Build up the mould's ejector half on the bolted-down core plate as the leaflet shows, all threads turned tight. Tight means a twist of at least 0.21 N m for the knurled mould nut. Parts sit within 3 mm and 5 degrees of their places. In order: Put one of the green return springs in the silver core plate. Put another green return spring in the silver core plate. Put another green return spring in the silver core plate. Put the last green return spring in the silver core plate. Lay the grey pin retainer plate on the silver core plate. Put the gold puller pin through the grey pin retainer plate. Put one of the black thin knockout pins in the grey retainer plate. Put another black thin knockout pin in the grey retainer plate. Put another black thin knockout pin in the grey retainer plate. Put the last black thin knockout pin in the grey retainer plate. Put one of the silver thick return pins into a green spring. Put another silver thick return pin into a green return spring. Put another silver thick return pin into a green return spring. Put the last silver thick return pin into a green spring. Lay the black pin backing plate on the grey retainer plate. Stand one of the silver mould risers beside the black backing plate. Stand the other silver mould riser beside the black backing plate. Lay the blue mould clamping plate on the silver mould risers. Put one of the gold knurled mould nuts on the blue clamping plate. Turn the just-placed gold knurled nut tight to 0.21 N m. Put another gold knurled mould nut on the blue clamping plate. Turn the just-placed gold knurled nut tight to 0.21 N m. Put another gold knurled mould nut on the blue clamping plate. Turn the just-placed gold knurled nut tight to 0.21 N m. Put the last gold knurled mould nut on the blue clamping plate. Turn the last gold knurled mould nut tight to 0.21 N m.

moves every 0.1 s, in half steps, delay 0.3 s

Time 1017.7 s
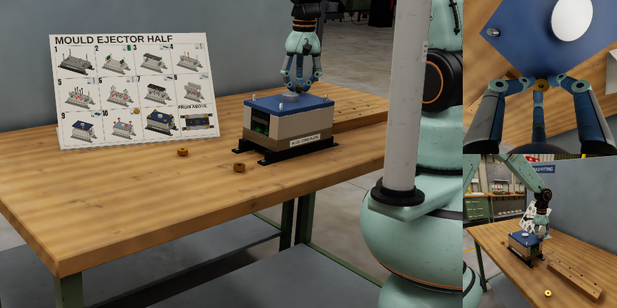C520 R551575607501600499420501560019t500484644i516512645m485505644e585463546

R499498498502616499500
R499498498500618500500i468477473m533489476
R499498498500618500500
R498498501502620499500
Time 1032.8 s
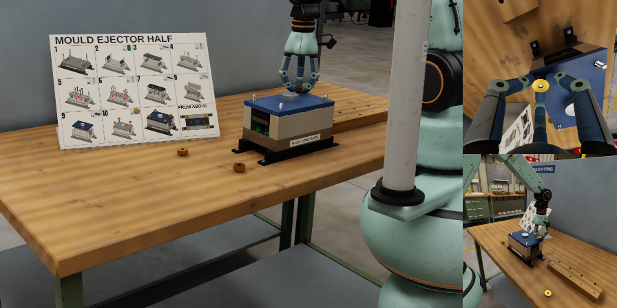C520 R550575607500600499471499404021t500482646i518509646m485509646e585463546

R500498500502616499500t500518491i477489487
R500498500502616499500
R500498500500618500500
R500498500500618500500
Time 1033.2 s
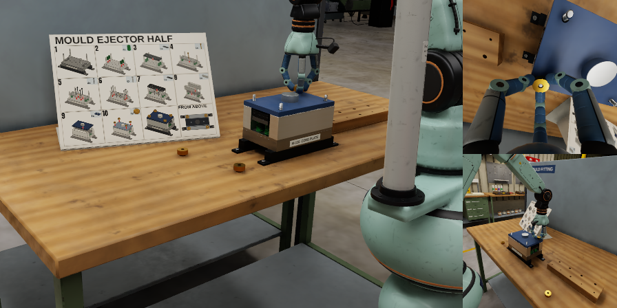C520 R551575608501600498407500464021t500482646i518509646m485509646e585463547

R501498502502618499500
R500498500502620499500
R500498500502618499500
R501498502500618500500
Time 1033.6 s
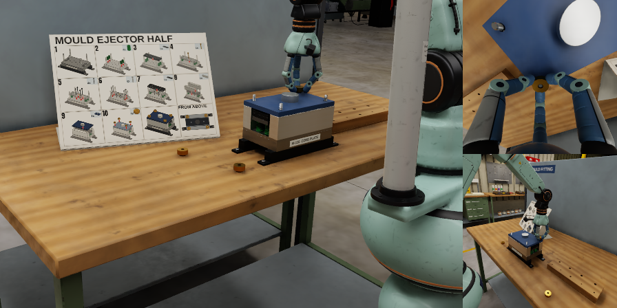C520 R551575607501600498413502549021t500482646i517509646m485509646e585463547

R500498500501618502500
R500498500502618499500
R500498500502618499500i478490488
R500498500502618499500
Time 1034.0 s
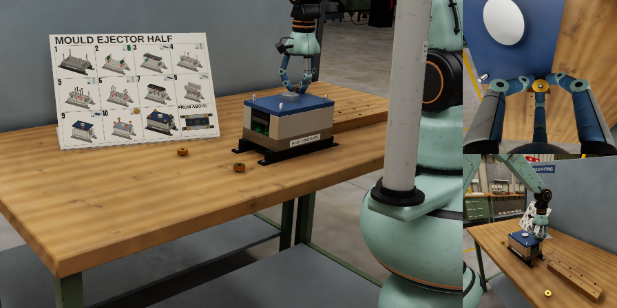C520 R551575607501600498485502599021t500482646i517509646m485509646e585463547

R500498500502620499500
R500498500500618500500
R500498500500618500500
R500498500502618499500
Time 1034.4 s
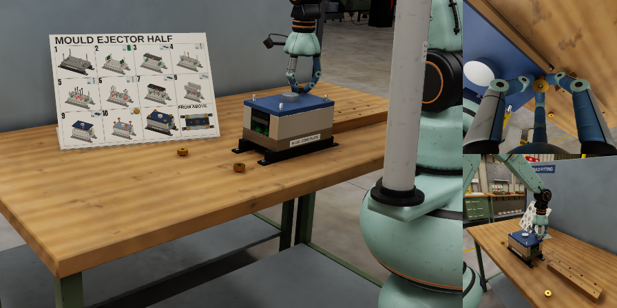C520 R551576607501600499568500573021t500482646i517509646m485509646e585463546

R500498500502618499500
R500498500500620500500
R500498500500610500500
R500498500500570500500
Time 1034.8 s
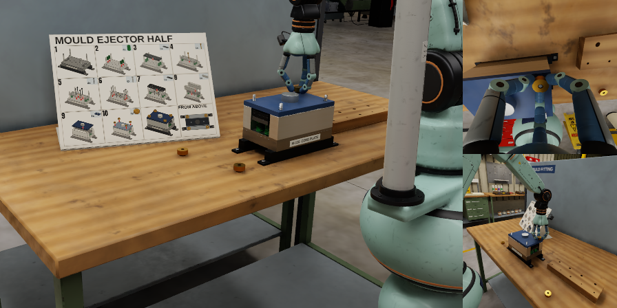C520 R550576607501600499600499494021t500482646i517509646m485509646e585463546

hold
R500498500499504498500t500515493i482492490m515490491
Rt500512495i485494493m512492494
Rm512492493
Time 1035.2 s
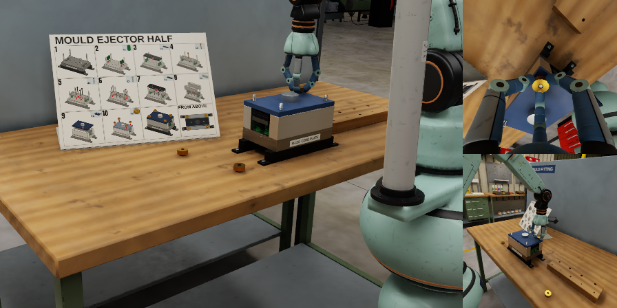C520 R550576607500600499569499428021t500482646i517510646m485509646e585463546

Rm513492493
Ri486493493
R501498497
Rt500511495i487493493m512493494
